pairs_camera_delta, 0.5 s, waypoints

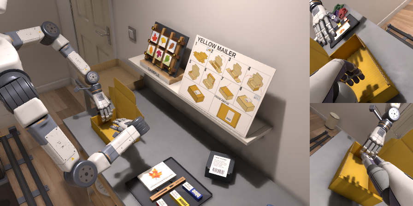R -151 173 1437, -10 70 71, -50 -65 57, 29, tips 55 104 74, 27 143 97, 4 153 102, -18 145 98, -39 121 88. L -298 78 1629, 1 81 58, -56 -48 68, 51, tips 15 -14 124, 21 -79 126, 4 -79 125, -12 -80 122, -27 -82 109. Base. Camera 1899, -1 -81 -58

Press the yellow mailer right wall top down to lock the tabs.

R: position x=+8 y=+0 z=-7 rotation rx=-1.0 ry=+1.1 rz=+0.2 thumb thumb_x=+0 thumb_y=+0 thumb_z=+0 index index_x=+0 index_y=+0 index_z=+0 middle middle_x=+0 middle_y=+1 middle_z=+0 ring ring_x=+0 ring_y=-1 ring_z=+0 little little_x=-1 little_y=+2 little_z=-3 | L: position x=-2 y=-12 z=-6 grip=-2 thumb thumb_x=+0 thumb_y=-2 thumb_z=+0 index index_x=+0 index_y=+0 index_z=+0 middle middle_x=+0 middle_y=-1 middle_z=+1 ring ring_x=+0 ring_y=+0 ring_z=+0 little little_x=+0 little_y=+0 little_z=+0 | base forward=+0 left=+0 turn_left=+0.0
